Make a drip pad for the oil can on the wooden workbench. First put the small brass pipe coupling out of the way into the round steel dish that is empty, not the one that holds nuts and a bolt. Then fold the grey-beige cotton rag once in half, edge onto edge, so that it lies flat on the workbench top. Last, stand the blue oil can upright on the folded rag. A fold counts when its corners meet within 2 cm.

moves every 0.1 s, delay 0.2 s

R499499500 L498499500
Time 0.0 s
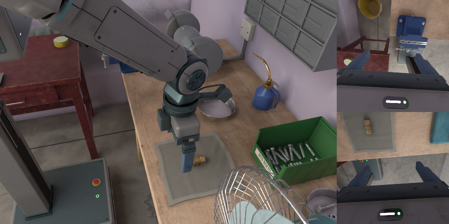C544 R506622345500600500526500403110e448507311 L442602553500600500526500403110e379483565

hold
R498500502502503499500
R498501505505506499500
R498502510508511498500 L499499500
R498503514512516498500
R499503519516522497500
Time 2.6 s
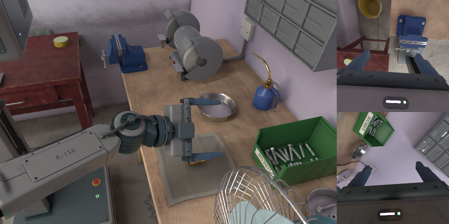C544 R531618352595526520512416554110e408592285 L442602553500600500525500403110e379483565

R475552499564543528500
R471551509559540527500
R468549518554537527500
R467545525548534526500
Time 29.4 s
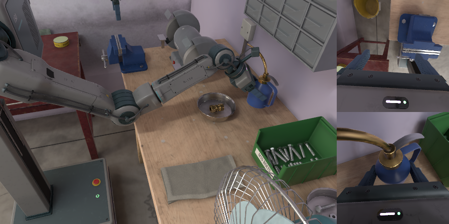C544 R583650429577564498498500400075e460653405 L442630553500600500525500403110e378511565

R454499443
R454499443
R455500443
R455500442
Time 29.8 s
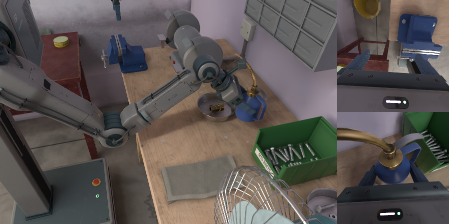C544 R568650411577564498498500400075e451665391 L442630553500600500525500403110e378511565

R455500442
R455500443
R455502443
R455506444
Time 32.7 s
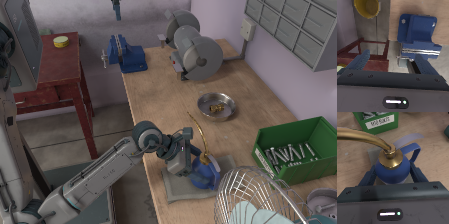C544 R529667361577564498497500400075e414663320 L442630553500600500525500403110e379511565

hold
hold
hold
R499500500500500500535
hold
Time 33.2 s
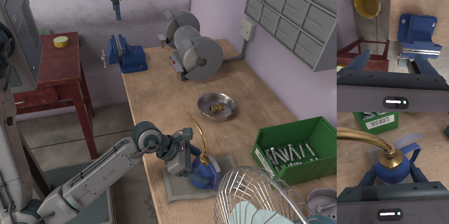C544 R529667361577564498497500400075e414663319 L442630553500600500525500403110e379511565

hold
R499499500
hold
hold
hold
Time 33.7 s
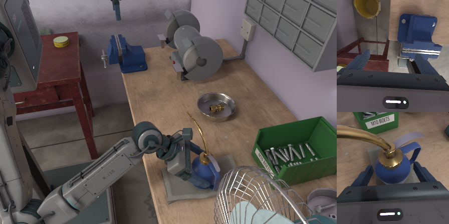C544 R529667362577564498497500400110e414663320 L442630553500600500525500403110e379511565

hold
R495495500
R487489500
R479482500
R473478500
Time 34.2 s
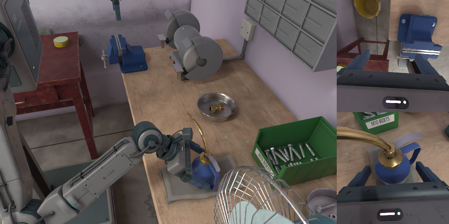C544 R529666362577564498497500400110e414663318 L442630553500600500525500403110e379511565

R470475500
R468473500
R465471500
R461467500
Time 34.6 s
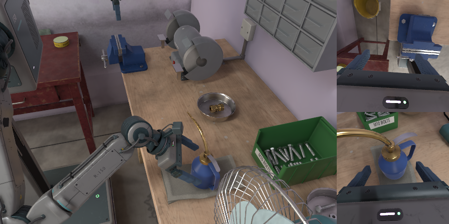C544 R520659362577564498497500400110e411655309 L442630553500600500525500403110e379511565

R462468501
R467473501
R476481501
hold
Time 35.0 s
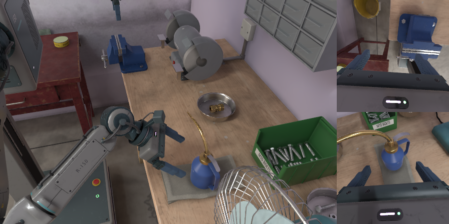C544 R509649362577564498497500400110e411638295 L442630553500600500525500403110e379511565

hold
hold
hold
hold
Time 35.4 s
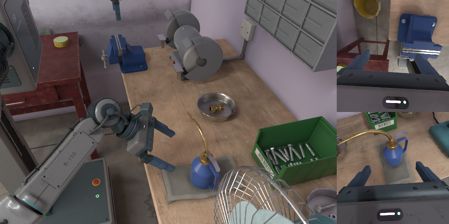C544 R504646362577564498497500400110e411632292 L442630553500600500525500403110e379511565

hold
hold
hold
hold
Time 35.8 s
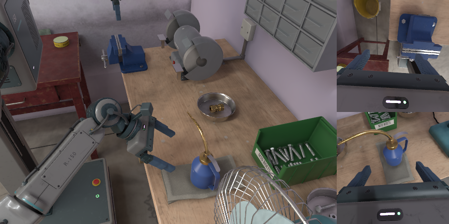C544 R504646362577564498497500400110e411632291 L442630553500600500525500403110e379511565

hold
hold
hold
hold
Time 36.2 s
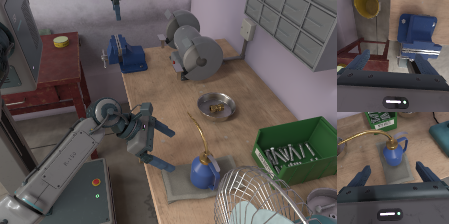C544 R504646362577564498497500400110e411632291 L442630553500600500525500403110e379511565

done
